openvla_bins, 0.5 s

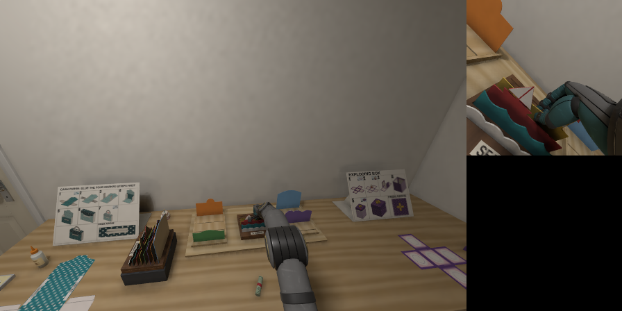R 129 346 876, -1 84 55, -9 -54 83, 0, tips 13 32 104, 19 44 105, 3 45 105. Base. Camera 743, 0 -92 -38

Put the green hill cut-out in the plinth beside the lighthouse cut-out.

128 114 123 126 128 128 70 128 120 128 128 138 128 128 137 128 128 128 128
